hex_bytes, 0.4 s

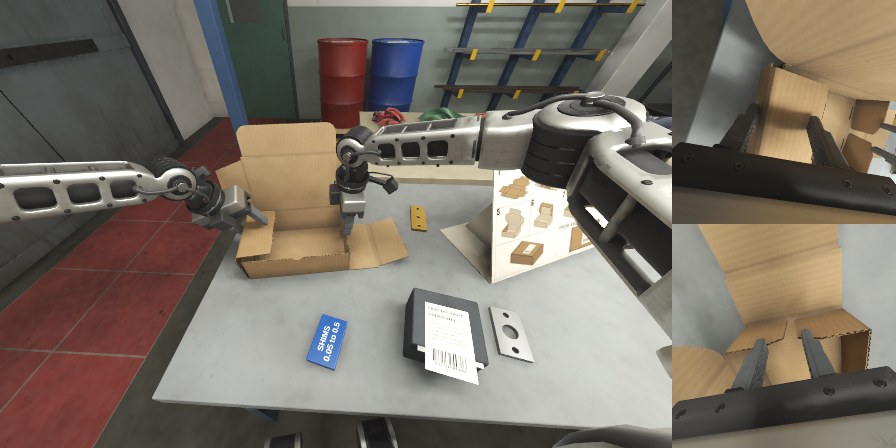R 25 393 413, -6 100 6, 11 7 -99, 41. L -210 389 402, 33 87 37, 92 -38 10, 59. Base. Head -8 44. Camera 476, 0 69 72, 100 0 0

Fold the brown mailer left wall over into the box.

8008008008008008009E57CB8A5898A937F78D9700800800800800800
